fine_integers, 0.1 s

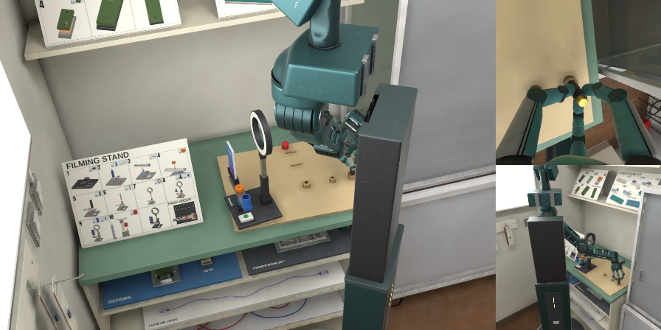R 63 -541 81, -24 -25 -94, -97 11 22, 15, tips 0 -16 152, 14 8 152, -14 8 152. Base. Camera -242 1002 1375, 33 -70 -64, -93 -37 -7
6334,-54056,8139,18872,-20576,311,1527,0,-1565,15156,1351,780,15161,-1434,828,15155,0,0,0

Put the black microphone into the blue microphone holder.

6733,-54099,9826,18859,-20534,202,71,0,-388,14587,-135,-54,14299,85,-25,14291,-23,1,-4
